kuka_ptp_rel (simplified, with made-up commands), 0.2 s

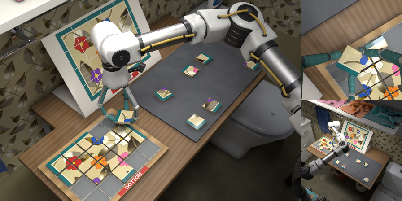R joints 116 30 -100 90 112 -92 -54, 632 -115 63, -12 1 -99, -38 92 6, 54, tips 0 -29 199, 30 18 200, -30 18 200. Torso joints 245. Base. Camera 204 388 859, 36 -56 -74, -84 -55 1

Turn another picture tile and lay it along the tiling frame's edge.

PTP_REL {A1 -1.58, A2 -7.24, A3 -0.08, A4 -10.72, A5 1.36, A6 -1.16, A7 10.65}
GRIP(39.0)
